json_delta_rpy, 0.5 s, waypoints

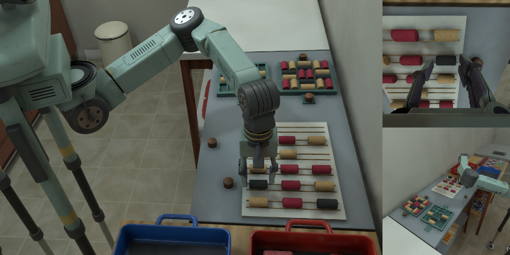R 614 -281 50, 0 0 -100, -93 37 0, 54. Base. Camera 372 -874 795, 12 74 -66, 96 -25 -11

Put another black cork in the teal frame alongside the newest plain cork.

{"arm": {"position": {"x": 0.8, "y": -0.5, "z": -7.1}, "rotation": {"roll": -0.1, "pitch": 0.0, "yaw": 0.0}}, "base": {"forward": -0.1, "left": -0.1, "turn_left": 0.0}}
